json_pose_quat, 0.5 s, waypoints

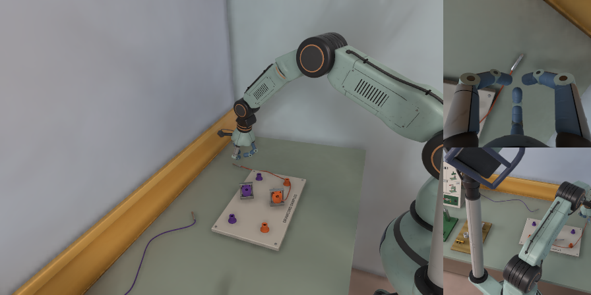R 666 28 856, 28 -4 -96, 30 -95 13, 19, tips 0 -18 132, 15 8 133, -15 9 132. Base. Camera -137 689 1460, 72 -51 -47, -62 -78 -10
{"arm": {"position": [0.666, 0.028, 0.856], "rotation": [0.043, 0.977, 0.160, 0.136], "gripper": 0.019, "thumb": [0.000, -0.018, 0.132], "index": [0.015, 0.008, 0.133], "middle": [-0.015, 0.009, 0.132]}, "base": [0.000, 0.000, 0.000]}

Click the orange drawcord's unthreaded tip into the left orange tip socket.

{"arm": {"position": [0.663, 0.024, 0.831], "rotation": [0.015, 0.991, 0.126, 0.048], "index": [0.015, 0.009, 0.133], "middle": [-0.016, 0.009, 0.133]}}
